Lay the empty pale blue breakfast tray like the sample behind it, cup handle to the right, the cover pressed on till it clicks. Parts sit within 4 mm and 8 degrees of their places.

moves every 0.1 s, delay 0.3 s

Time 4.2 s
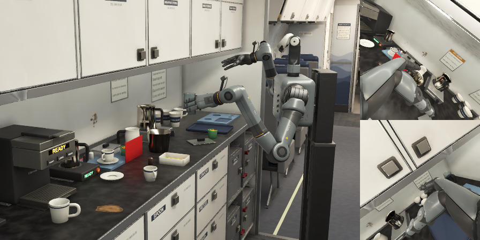C512 R575562926417539460457503590096t517487622i529606624m506607625r482607621e656607976 L525598802475534591594487531096t517513622i529394624m506393625r482393621e618649762

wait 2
Lr501511502
Lr504542495
Lr505563468
Lr504551450
Lr501524457
hold
Lr500501493
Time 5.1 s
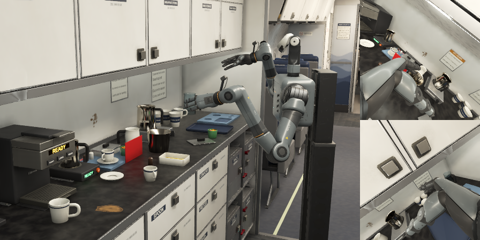C512 R575562926417539460458503590096t517487622i529606624m506607625r482607621e656607976 L525598802475534591594487531096t517513622i529394624m506393625r487449603e618649762

Lr500500495
L499504496498498499500r500499496
L496511491496494499500
L494518486493490498500
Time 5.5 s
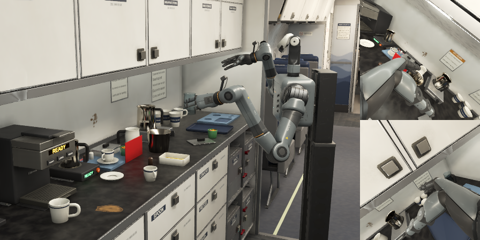C512 R575562926417539460458503590096t517487622i529606624m506607625r482607621e656607976 L525598802475534591594487531096t517513622i529394624m506393625r487461570e618649762

L492522482491487497500
L491524480491486496500
L491525480491486495500
L491526480490485495500
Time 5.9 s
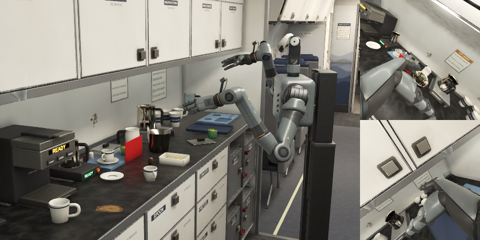C512 R575562927417539460458503590096t517487622i529606624m506607625r482607621e656607976 L523603798467541585590487541096t517513622i529394623m506393625r487460567e621650761

L490525479490485495500
L490525480491486495500
L490526480491486495500
L490526480491486494500
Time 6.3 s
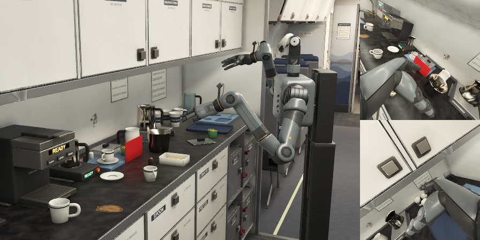C512 R575562926417539460458503590096t517487622i529606624m506607625r482607621e656607976 L519615788454555569578489561096t517513622i529394623m506393625r487460567e624650759

L490525480491486494500
L490525481491485494500
L490526481492485494500
L490525481492486494500
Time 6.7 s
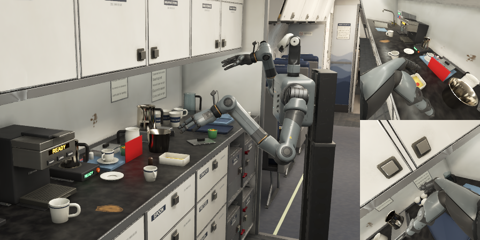C512 R575562926417539460458503590096t517487622i529606624m506607625r482607621e656607976 L514626779446567551563492577096t517513622i529394623m506393625r487460567e624649758

L490524481492487493500
L491520484494489494500e490496499
L494515489496492496500e493496499
L497507494497495498500
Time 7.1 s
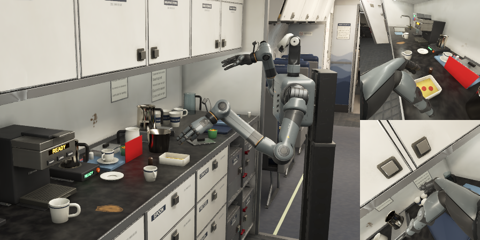C512 R575562927417539460458503590096t517487622i529606624m506607625r482607621e656607976 L510638770445577530545497589096t517513622i529394623m506393625r487460567e621649759

L499503498
hold
hold
hold
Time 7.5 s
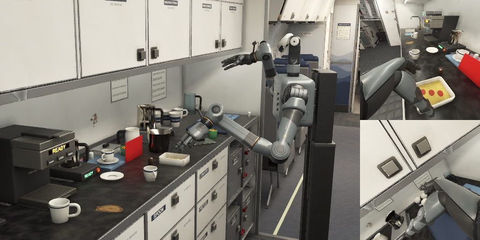C512 R575562926417539460458503590096t517487622i529606624m506607625r482607621e656607976 L508643765446582520535500594096t517513622i529394623m506393625r487460567e619648759

L494507503
L489514506
L485519508
L485520507
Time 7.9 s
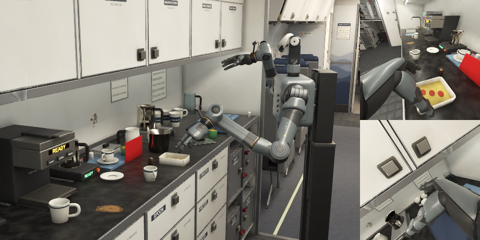C512 R575562926417539460458503590096t517487622i529606624m506607625r482607621e656607976 L507644766446582520535500594096t517513622i529394623m506393625r487460567e619648759

L487520506501500500500
L490519505
L493514503
L495510502
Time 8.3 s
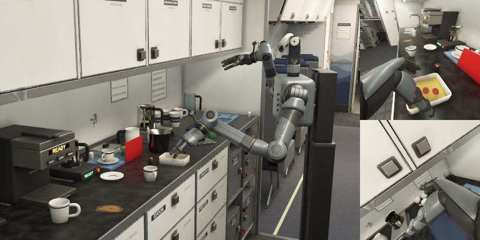C512 R575562927417539460458503590096t517487622i529606624m506607625r482607621e656607976 L501653769447582520535500594096t517513622i529394623m506393625r487460567e616649762

L497506501
Lt500497501i500502501m500503500
L500501500t500495501i500504501m500505500
Lt500495501m500505500
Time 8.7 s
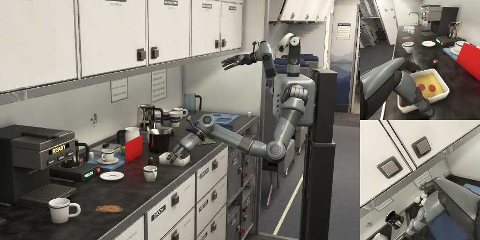C512 R575562927417539460458503590096t517487622i529606624m506607625r482607621e656607976 L498658770447582521535499594096t517513622i529394623m506393625r487460567e616649763

Lt500497501i499506501m500505500
L500500500t500493500i500502500m500505500
Lm500505500
Lt500499500i500499500m500501500
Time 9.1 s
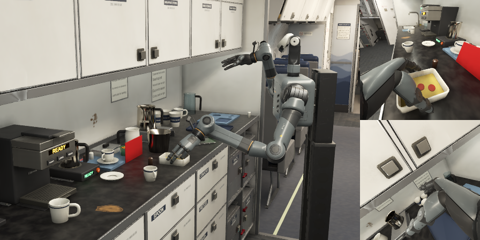C512 R575562926417539460458503590096t517487622i529606624m506607625r482607621e656607976 L498658770446582521535499594093t517508623i529398625m506398624r487460567e616649764

Lt500490502i499507501m500506500r500500498
Lt501477503i499513502m500513500r500500497
L500498500t501466501i499517502m500518499r500500497
L500493500i499516502m500517500r500500497
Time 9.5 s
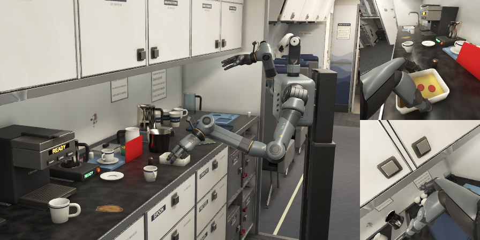C512 R575562927417539460458503590096t517487622i529606624m506607625r482607621e656607976 L498658770446582521535499594088t517505623i528400625m506401624r487460567e616649764

L501484500t502467500i499517502m500518500r500500497e496496495
L505472501r500500497
L509463502t504467500m500519499r500500497
L517465503
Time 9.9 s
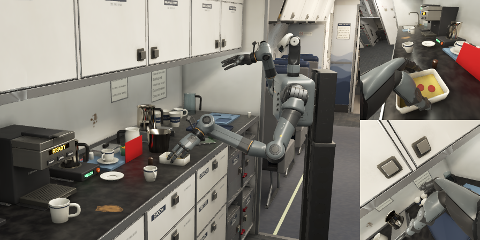C512 R575562926417539460458503590096t517487622i529606624m506607625r482607621e656607976 L498655770447582521535499594084t515502624i528402625m506401625r487460563e615648763

L524474503i500508500m500523498r500499497
L526486503t502472500i500507500m500523499
L522494503
L513499502t501475499r500499499e509502496
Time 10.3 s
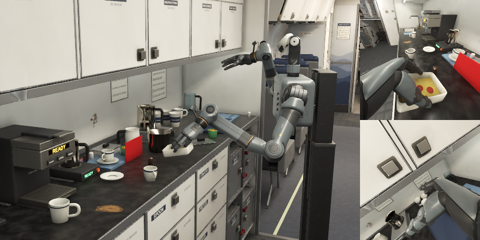C512 R575562927417539460458503590096t517487622i529606624m506607625r482607621e656607976 L505642771446582521535499594074t518498625i527417627m506398624r487460559e615648762

hold
hold
Lr500499499
B500500499
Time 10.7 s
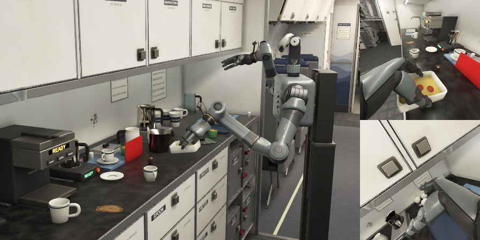C512 R575562926417539460458503590096t517487622i529606624m506607625r482607621e656607976 L511641772446582521535499594073t518498625i527419627m506398624r487458557e618649761

B496500493
B489500481
L501498501 B480501466
R506499502 B473501453
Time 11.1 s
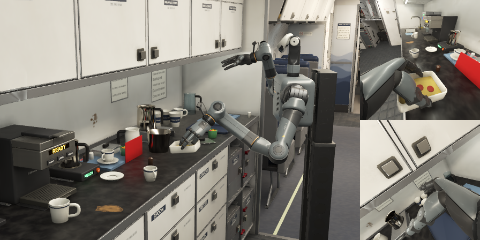C512 R575562927417539460458503591096t517487622i529606624m506607625r482607621e657607976 L510641772447582521536499593073t518498625i527419627m506398624r486457556e618649761

L504496503 B466502443
B461502435
R502499499 B457503428
R502499499 L501499499t500475499m500525499 B455503425
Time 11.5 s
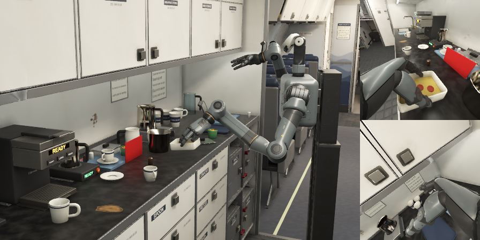C512 R597562937413539471470503595096t517487622i529606624m506607625r482607621e684607975 L513641792450582528547499588073t518498625i527419627m506398624r486457556e618649766

R502499499 B454503424
B455503426
B456503428
B460503435
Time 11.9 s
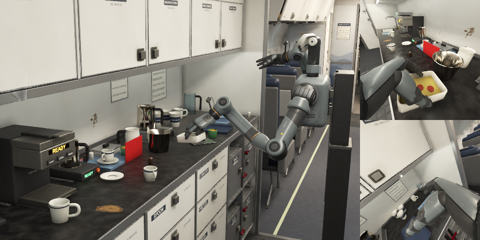C512 R637562947408539491491503600096t517487622i529606623m506607625r482607621e730608964 L523641824457582538565499576073t517498625i527419627m506398624r486457556e620649776

B466502444
B473502456
R496500500 B479501468
L498501499 B487501480
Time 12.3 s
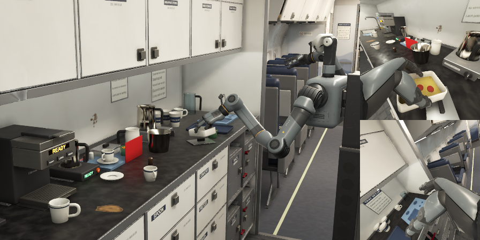C512 R675562948408539509511503599096t517487622i529606623m506607625r482607621e769608947 L538641850465582546579500561073t517498625i527419627m506398624r486457556e623649784

B496501491
R497501501 L498500499 B508500488
B522500474
R497501503 L498501503 B536499454
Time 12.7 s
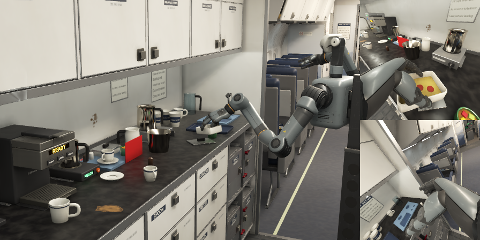C512 R687562946409539516518503598096t517487622i529606623m506607625r482607621e781607939 L545641858468582548583500556073t517498625i527419627m506398624r486457556e625649786

R498502505 B547498439
R500502505 L500501506 B553497430
B556496428
B554496431
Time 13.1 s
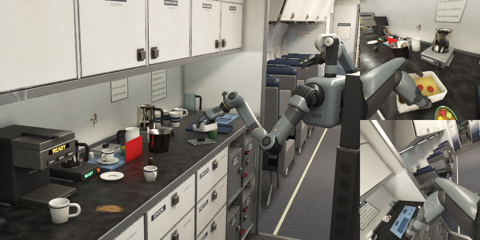C512 R688562957412539525529503596096t517487622i529606623m506607625r482607621e782607940 L537641884474582551589499546073t517498625i527419627m506398624r486457556e611649805

B549497439
L501498498 B539498453
B526499468
L501497496 B511499486
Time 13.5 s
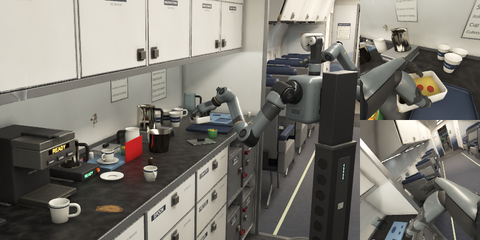C512 R697562976418539542547503588096t517487622i529606623m506607625r482607621e785607940 L535641935485582555596499528073t517498625i527419627m506398624r486457556e591649842

R502498494 L501496493
hold
hold
hold
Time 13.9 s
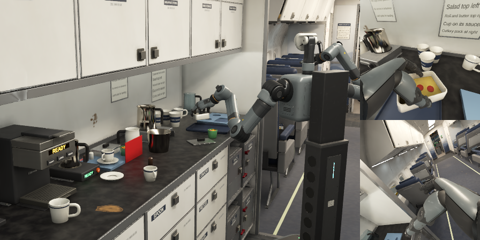C512 R701562981421539547552503585096t517487622i529606623m506607625r482607621e786607940 L536641950488582556598499522073t517498625i527419627m506398624r486457556e586649853

R499501504
hold
hold
hold
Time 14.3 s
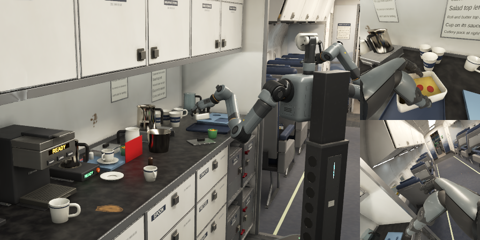C512 R700562981421539547552503585096t517487622i529606623m506607625r482607621e786607940 L536641949488582556597499522073t517498625i527419627m506398624r486457556e586649852

hold
L508499511500504500500
L517499521500508500500
L524498530500511500500
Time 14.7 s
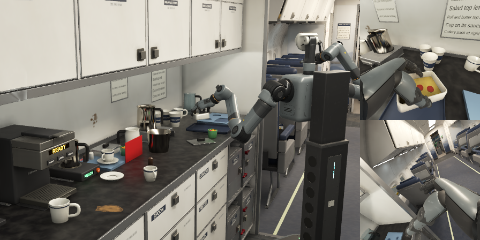C512 R700562980421539547552503586096t517487622i529606623m506607625r482607621e786607940 L536641948488582556597499523073t517498625i527419627m506398624r486457556e586649852

L527498534500513500500
L529498537501514500500e498496518
L529499537501514500500e498495518
L529498537501514500500e499495520
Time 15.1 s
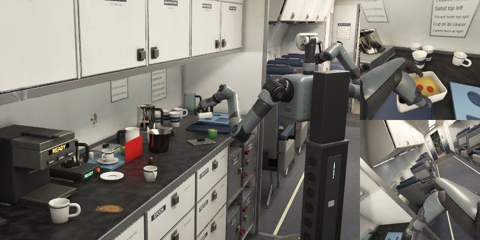C512 R700562980421539547552503585096t517487622i529606623m506607625r482607621e786607940 L545641960496582557600499508073t517498625i527419627m506398624r486457556e586649858

L529500537500514500500e500495520
L528505536500515500500
L527511535501515500500
L525517533501514500500
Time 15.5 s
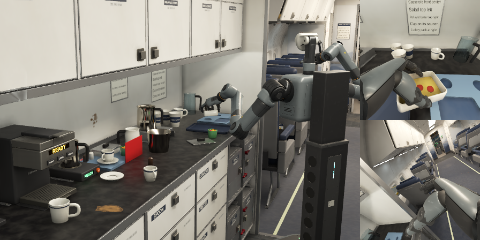C512 R700562980421539547552503585096t517487622i529606623m506607625r482607621e786607940 L558641977508582557599499487073t517498625i527419627m506398624r486457556e586646867

L523520529501513500500
L517518522501510500500
L512513515500507500500
L506506507500504500500
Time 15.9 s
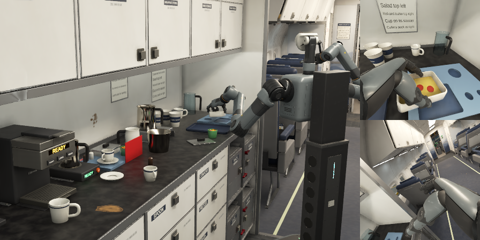C512 R700562981421539547552503585096t517487622i529606623m506607625r482607621e786607940 L569648991520581555594499466073t517498625i527419627m506398624r486457556e588646873

hold
L500500499
hold
hold
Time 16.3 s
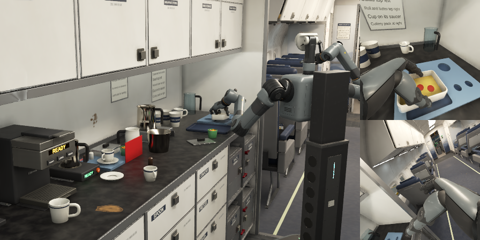C512 R700562981421539547552503585096t517487622i529606623m506607625r482607621e786607940 L572652995524581553592499460073t517498625i527419627m506398624r486457556e588645875

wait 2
L501500500500500499500
L502501501501500498500
L504501501502501497500
L505501502502501497500
L505502502502501497500t500476500m500526499
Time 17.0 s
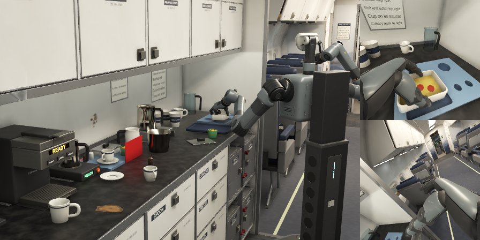C512 R700562981421539547552503585096t517487622i529606623m506607625r482607621e786607940 L572652995525581554592499460073t517498625i527419627m506398624r486457556e589646875

L504502502
L504502501501501497500
L505504502501501497500t500474499i500501500m500527499
L500499500500500500500
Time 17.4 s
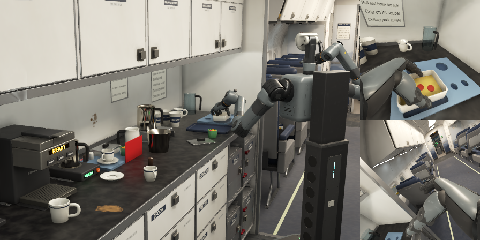C512 R700562980421539547552503585096t517487622i529606623m506607625r482607621e786607940 L574652996528578556591496459073t517498625i527419627m506398624r486457556e590647874

hold
hold
hold
hold
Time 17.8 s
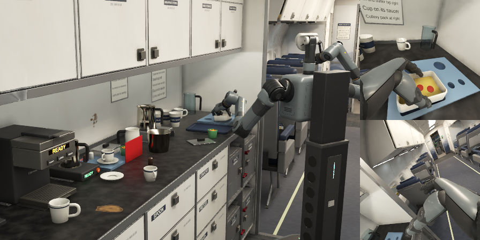C512 R700562980421539547552503585096t517487622i529606623m506607625r482607621e786607940 L575653997529577556591496458073t516498625i527420627m506398624r486457556e590647874

hold
L501499499503500502500
L503499499506499503500
L504498499507499504500
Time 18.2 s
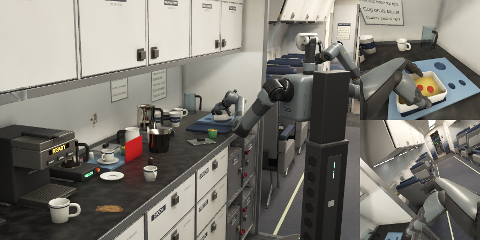C512 R700562980421539547552503585096t517487622i529606623m506607625r482607621e786607940 L575652997530577556591496458073t516498625i526420627m506398625r486457556e590647874

L505497499508499505500
L504498499507499504500
L503499499504500502500
L501499499502500501500
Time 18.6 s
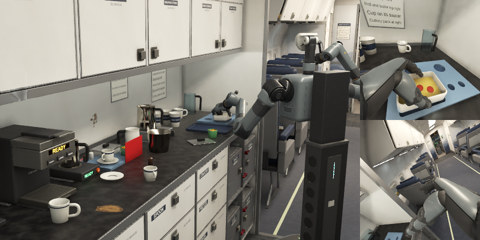C512 R700562981421539547552503585096t517487622i529606623m506607625r482607621e786607940 L576652997525574563591503459073t516499624i526420627m506398625r486457556e593650871

Lt502474499
L500499500
hold
hold
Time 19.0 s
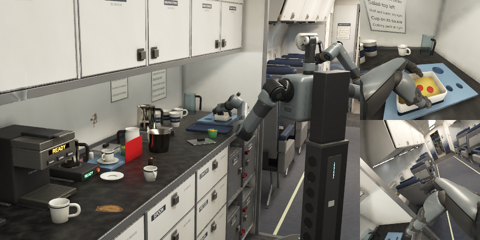C512 R700562981421539547552503585096t517487622i529606623m506607625r482607621e786607940 L577652997522571567591508460073t516499624i526420627m506399625r486457556e594651869

hold
L501500499
L501502499501500500500
L501504499
L501504499501500500500
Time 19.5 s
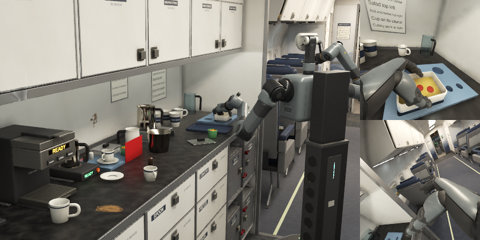C512 R700562981421539547552503585096t517487622i529606623m506607625r482607621e786607940 L577652997523571567591508460073t517499624i526420627m506399625r486457556e594651870

L501504499
L500504500
L500499500 B500500500
hold
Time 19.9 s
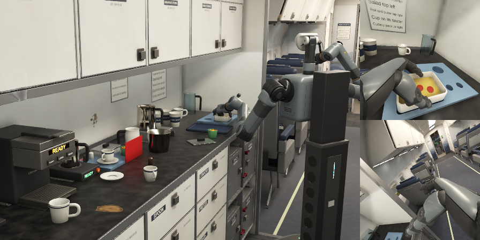C512 R700562980421539547552503585096t517487622i529606623m506607625r482607621e786607940 L577653997523570568591509460073t517498624i526420627m506399625r486457556e595651869

hold
hold
hold
hold
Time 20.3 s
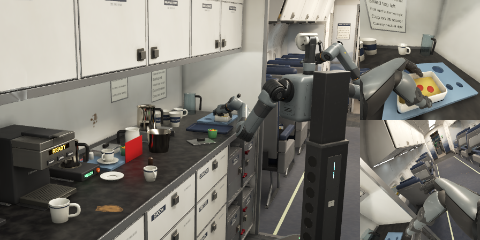C512 R700562980421539547552503585096t517487622i529606623m506607625r482607621e786607940 L577654997523570568591509460072t518498624i526420627m506399625r486457556e595651869

hold
L500500499t500469499m500522499
L500501499
L500503499
L499504500
L499505500
L500499500
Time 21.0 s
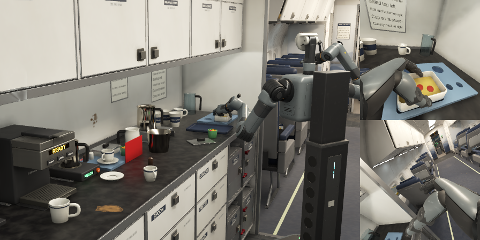C512 R700562980421539547552503585096t517487622i529606623m506607625r482607621e786607940 L577654997523570568591509460071t518496625i526420627m506396624r486457556e595652869

hold
hold
hold
hold
